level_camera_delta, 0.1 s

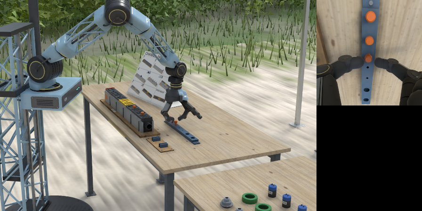R 91 882 2576, 1 100 1, 92 -1 39, 21, tips 0 -23 158, 30 125 157, 0 21 160, -30 124 157. Base. Camera 925, 0 30 96, 100 0 0

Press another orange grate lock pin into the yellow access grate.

R499504500500500500494t500503500i500499501m500497500r500500500 B500500500
